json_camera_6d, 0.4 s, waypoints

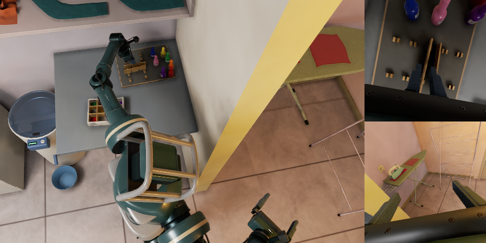R 325 295 934, 63 -46 62, 70 68 -21, 110. L -287 -356 1638, 24 32 92, 27 88 -38, 17. Base. Camera 1433, 6 -42 -91
{"right": {"position": [0.325, 0.295, 0.934], "rotation": [0.329, -0.570, -0.753, 0.702, 0.681, -0.209], "gripper": 0.110}, "left": {"position": [-0.287, -0.356, 1.638], "rotation": [0.934, -0.336, -0.124, 0.267, 0.885, -0.382], "gripper": 0.017}, "base": [0.000, 0.000, 0.000]}

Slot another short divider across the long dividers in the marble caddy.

{"right": {"position": [0.325, 0.295, 0.934], "rotation": [0.329, -0.570, -0.753, 0.702, 0.681, -0.208], "gripper": 0.110}, "left": {"position": [-0.281, -0.339, 1.674], "rotation": [0.935, -0.334, -0.117, 0.268, 0.883, -0.385], "gripper": 0.017}, "base": [0.000, 0.000, 0.000]}
